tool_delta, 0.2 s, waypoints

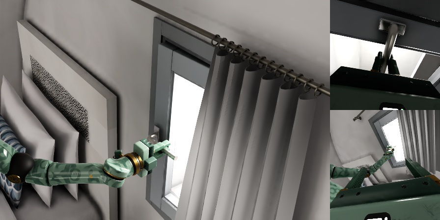R -323 619 495, 53 7 85, 82 21 -53, 110. L 48 760 997, 74 0 67, 1 -100 -1, 17. Camera 1961, 3 53 85, 100 -6 0

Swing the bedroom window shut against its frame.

R500500500 L502499515500495500483
